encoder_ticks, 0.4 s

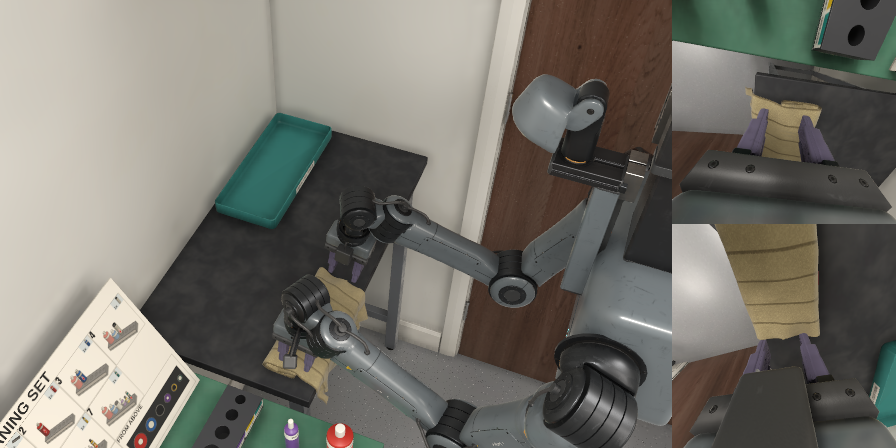R joints 25 -9 -8 93 -16 -113 -63, 555 -120 907, 12 0 -99, 99 -3 12, 44. L joints 26 -9 -7 92 -15 -113 -67, 560 124 906, 12 0 -99, 99 -2 12, 44. Torso joints 410. Base. Camera 156 922 2292, 25 -62 -74, -93 -38 0
2333,1945,1962,3111,1863,757,1326,44,2341,1947,1968,3099,1872,763,1283,44,410,0,0,2048

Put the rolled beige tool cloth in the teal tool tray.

2346,1946,1976,3018,1867,783,1319,44,2363,1948,1977,2991,1877,790,1281,44,410,0,0,2048
